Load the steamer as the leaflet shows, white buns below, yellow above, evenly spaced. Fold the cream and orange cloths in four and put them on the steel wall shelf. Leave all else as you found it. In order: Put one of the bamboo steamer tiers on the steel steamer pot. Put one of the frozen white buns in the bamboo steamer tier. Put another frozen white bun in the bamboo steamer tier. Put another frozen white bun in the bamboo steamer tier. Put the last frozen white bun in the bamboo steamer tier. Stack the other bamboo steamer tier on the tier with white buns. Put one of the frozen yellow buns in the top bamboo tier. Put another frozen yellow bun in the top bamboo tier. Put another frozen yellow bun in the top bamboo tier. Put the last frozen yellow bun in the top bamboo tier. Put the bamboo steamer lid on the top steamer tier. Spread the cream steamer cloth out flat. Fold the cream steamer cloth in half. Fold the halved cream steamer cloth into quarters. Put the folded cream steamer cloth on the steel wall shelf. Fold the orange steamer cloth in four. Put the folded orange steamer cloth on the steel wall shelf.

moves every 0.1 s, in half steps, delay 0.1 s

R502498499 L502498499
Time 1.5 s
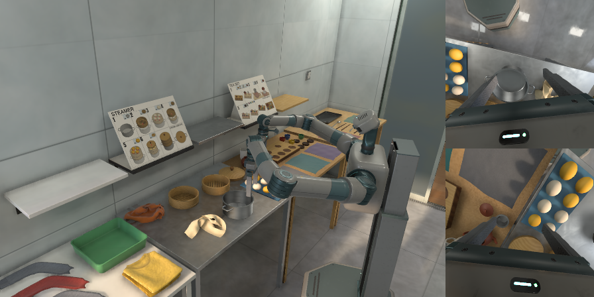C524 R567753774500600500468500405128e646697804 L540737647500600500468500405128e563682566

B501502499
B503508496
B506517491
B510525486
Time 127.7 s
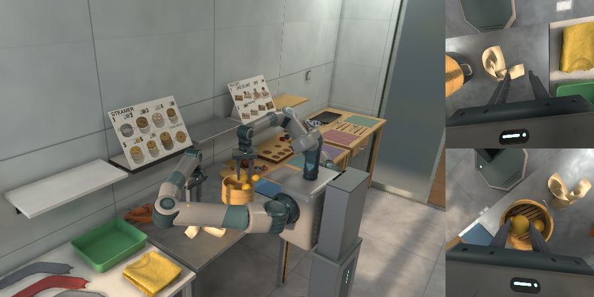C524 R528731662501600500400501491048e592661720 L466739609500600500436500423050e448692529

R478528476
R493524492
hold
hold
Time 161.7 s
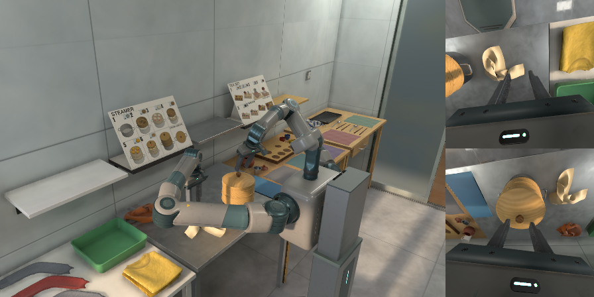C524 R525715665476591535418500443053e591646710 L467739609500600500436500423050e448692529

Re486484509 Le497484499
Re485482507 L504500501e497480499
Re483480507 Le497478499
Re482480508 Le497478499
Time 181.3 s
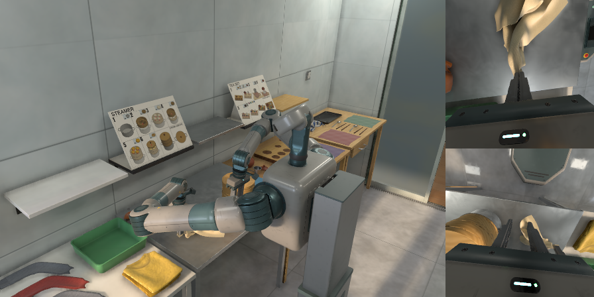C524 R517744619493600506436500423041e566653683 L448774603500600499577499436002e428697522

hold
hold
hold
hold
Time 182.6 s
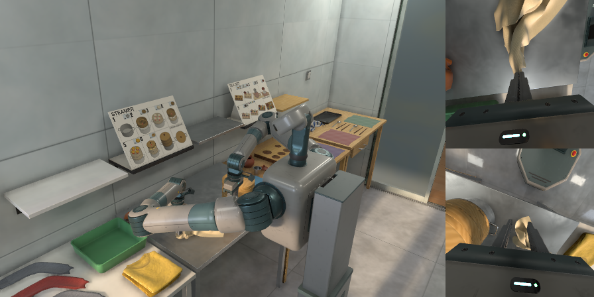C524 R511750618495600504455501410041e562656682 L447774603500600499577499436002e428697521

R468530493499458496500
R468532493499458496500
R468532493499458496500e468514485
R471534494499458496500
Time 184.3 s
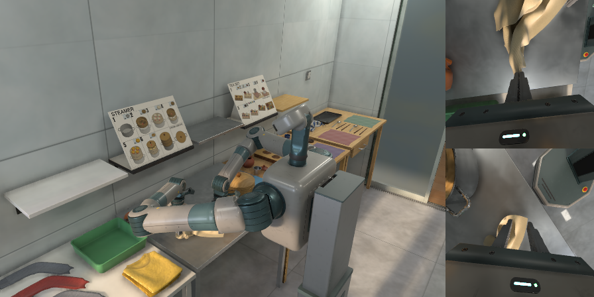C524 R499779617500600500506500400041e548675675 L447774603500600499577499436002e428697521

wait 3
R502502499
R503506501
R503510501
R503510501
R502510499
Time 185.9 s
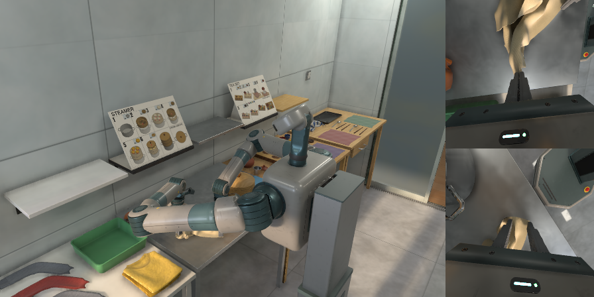C524 R499785617500600500506500400041e548678675 L447774603500600499577499436002e428697521

R502512499
R502498499
hold
hold
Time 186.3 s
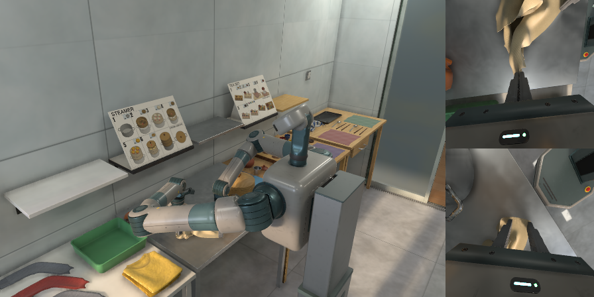C524 R499785617500600500506500400041e548679675 L447774603500600499577499436002e428697521

hold
hold
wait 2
R501500497500500500497
hold
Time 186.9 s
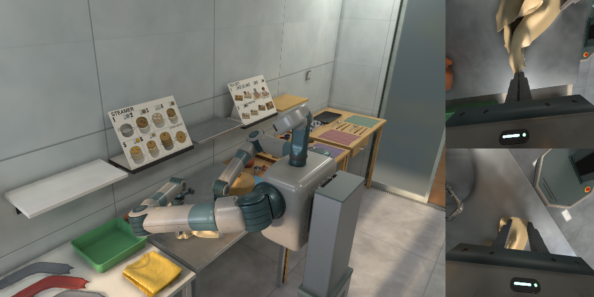C524 R499785617500600500506500400041e548679675 L447774603500600499577499436002e428697521

R502502499
R502504499501500502497
hold
R502504499500500500497
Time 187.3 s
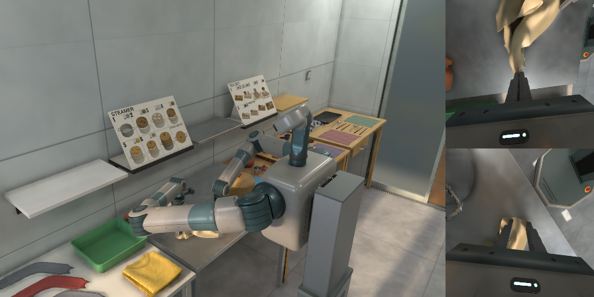C524 R499785617500600500506500400036e548679675 L447774603500600499577499436002e428697521

hold
R502504499500500500497
hold
R504504499500500500497
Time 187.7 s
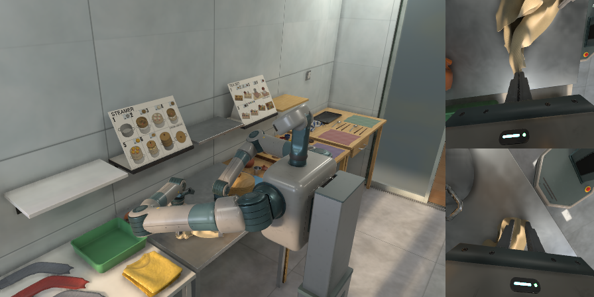C524 R499785617500600500506500400030e548679675 L447774603500600499577499436002e428697521

hold
R504504499500500500497
hold
R502504499500500500497
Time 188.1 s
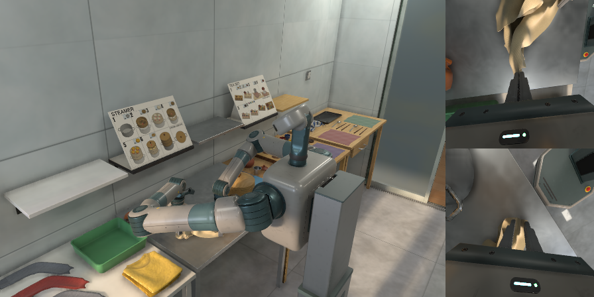C524 R499785617500600500507500400024e548679675 L447774603500600499577499436002e428697521

hold
R502504499500500500497
hold
R504506499500500500497
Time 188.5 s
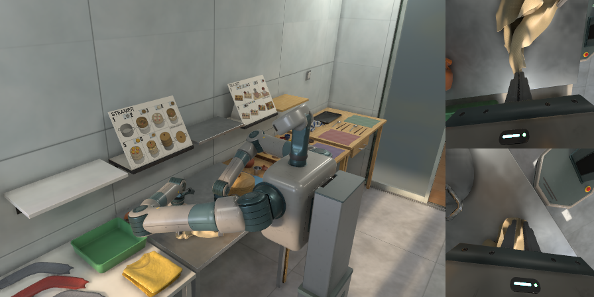C524 R499785617500600500507500400019e548679675 L447774603500600499577499436002e428697521

hold
R504504499500500500497
hold
R502504499500500500497
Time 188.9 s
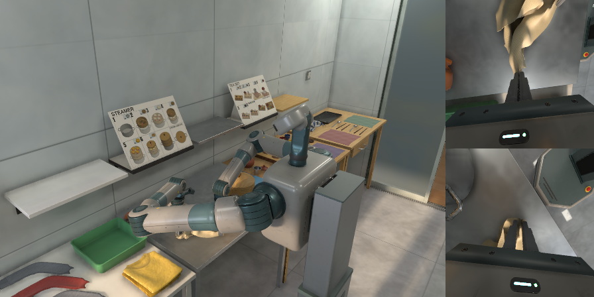C524 R499786617500600500507500400013e548679675 L447774603500600499577499436002e428697521

hold
R502504499500500500497
hold
R504504499500500500497
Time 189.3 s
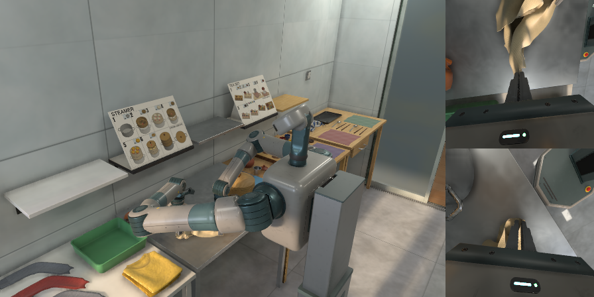C524 R499785617500600500507500400007e548679675 L447774603500600499577499436002e428697521

hold
hold
hold
R504506499
hold
R504504499
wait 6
R502488499500496500500 L504484492
R502470499500490500500 L508470487
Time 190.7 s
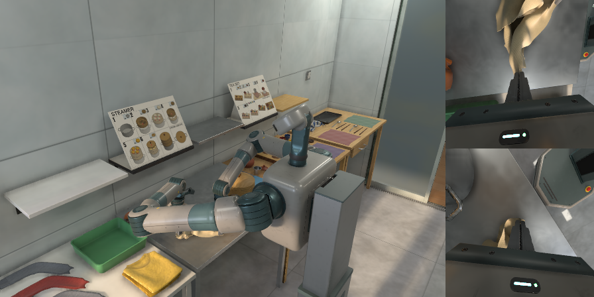C524 R499785617499600500507500400002e548679675 L447774603500600499577499436002e428697521

R498442501500484500500 L514450479
R499422503500478500500 L518436471503500501500
R497410503499476498500 L520428471
R499408504499474498500e506430506 L518424471e492478488
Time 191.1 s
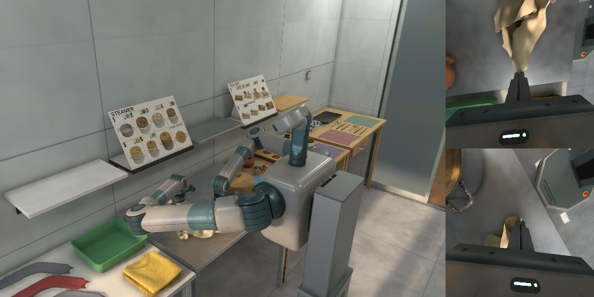C524 R498778618499600500515500401002e549674676 L449767600500600500577500436002e426694518

R497408505499474498500e509430503 L519424475e490466488
R501410508500472500500e512434505 L517424476e489458491
R499410509500472500500e516438505 L516422478
R501410508500472500500e518440505 L518422478
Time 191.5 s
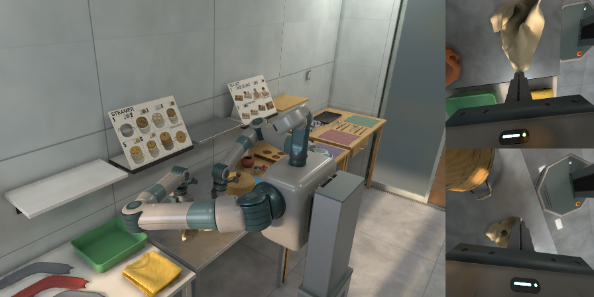C524 R498762619500600500531500405002e551661677 L452754595499600501577501436002e424688515

R501410508500472500500e520442504 L518422478
R501410510499472498500e520444502 L518422478
R499410511499472498500 L518424478
R499410511500474500500 L519422479
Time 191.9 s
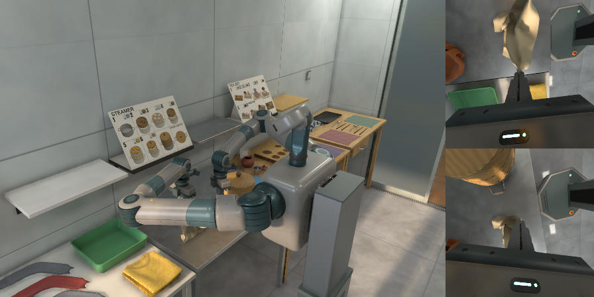C524 R498746620500600500547500411002e554651678 L455740591500600501577501436002e422680513

R499410511500474500500 L519422479
R501410510500472500500 L519422479
R501410510502472499500 L519420479e497446497
R501412510502472499500 L518424478
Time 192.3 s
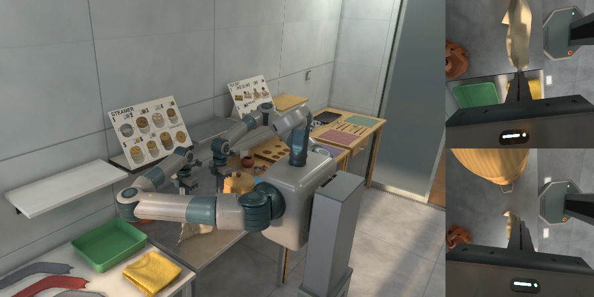C524 R497728623500600499562500422002e560640678 L458725587500600501577501436002e421670512

R501418508500474500500 L517428480e499430492
R501428508500478500500 L515438481e499442490
R500440506500482500500 L512448486
R501454504500486500500 L509460489
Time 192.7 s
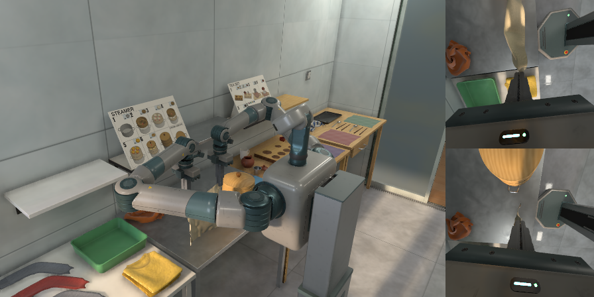C524 R497716624500600500573500431002e562635677 L460714584499600501577501436002e421661511

R501474502 L506476494
hold
R502496499
hold
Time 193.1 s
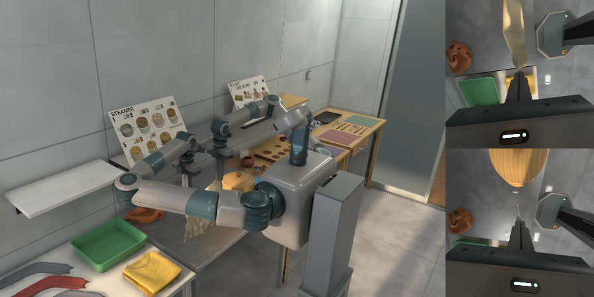C524 R497710625500600500577500436002e563632677 L461709583500600500577500436002e421658510

hold
hold
hold
hold
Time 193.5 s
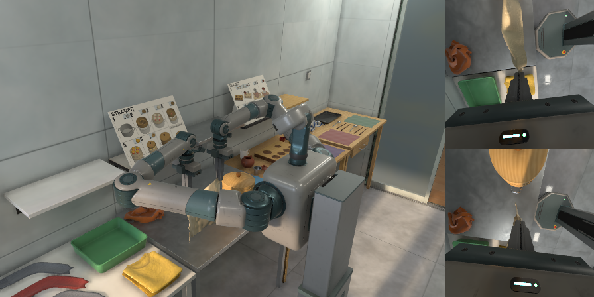C524 R497710625500600500577500436002e563632677 L461709583500600500577500436002e421658511

hold
hold
hold
hold
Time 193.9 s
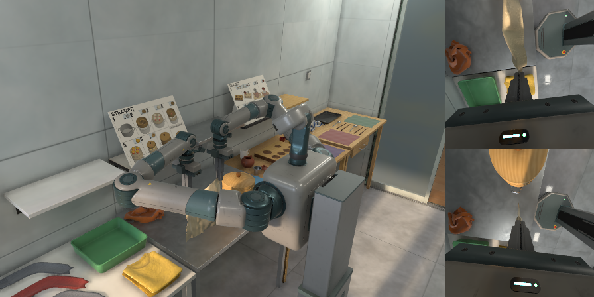C524 R497710625500600500577500436002e563632677 L461709583500600500577500436002e421658511

hold
hold
hold
hold
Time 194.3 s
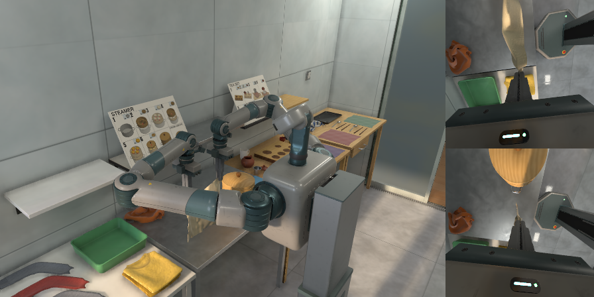C524 R497710625500600500577500436002e563632677 L461709583500600500577500436002e421658511

hold
hold
hold
hold
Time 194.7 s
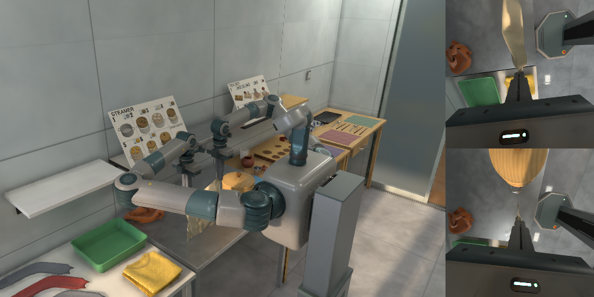C524 R497710625500600500577500436002e563632677 L461709583500600500577500436002e421658511

hold
hold
hold
hold
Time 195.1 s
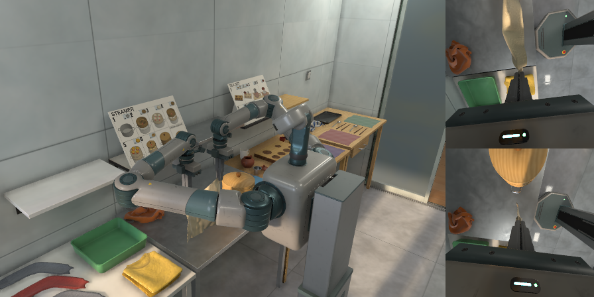C524 R497710625500600500577500436002e563632677 L461709583500600500577500436002e421658511

hold
hold
hold
hold
R513500489 L513500488
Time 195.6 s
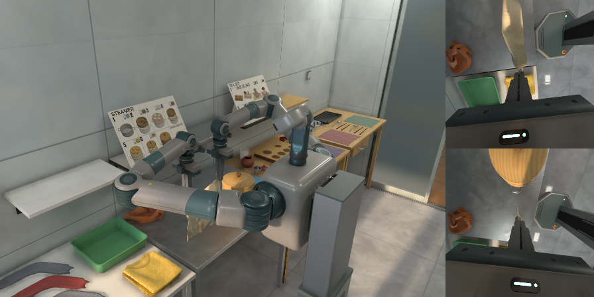C524 R497710625500600500577500436002e563632677 L461709583500600500577500436002e421658511

R527500481e505492496 L523500474
R546500467 L539502458
R558500459 L548502447
R565500452 L555504441
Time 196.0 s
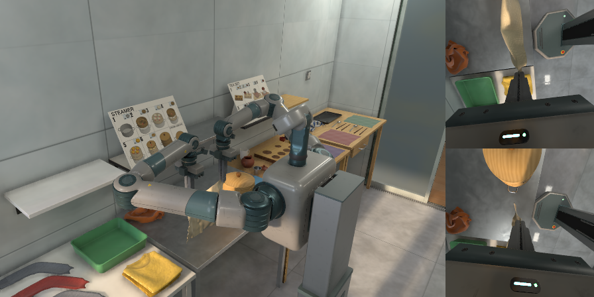C524 R503711621500600500577500436002e565630677 L467710577500600500577501436002e421658508

R567502452 L556506438e498496480
R565506452 L556508438
R565510452 L555510441
R561522455 L551520444
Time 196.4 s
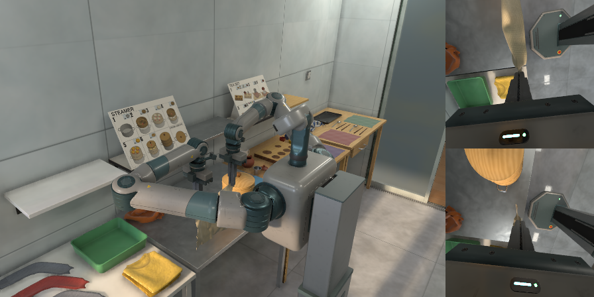C524 R514712612500600500577500436002e567629677 L476711567499600501577501436002e420657505

R556534459e488504495 L549534449
R546552467499500498500e479518498 L540552460
R534562475 L530564469
R523572480 L521572481
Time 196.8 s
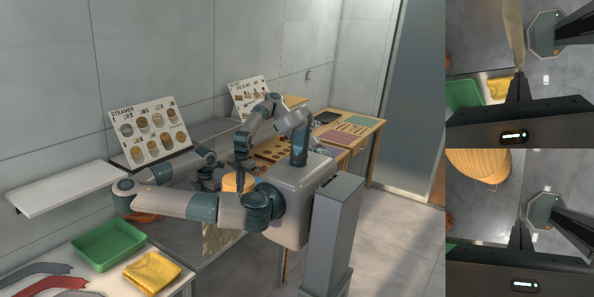C524 R522720606500600500577500436002e564631677 L483719559499600500577501436002e420662505

R515576487 L517576486499500498500
R510578493 L510578493
R509578495 L507578496e502562493
R506578498 L503578497e503556491
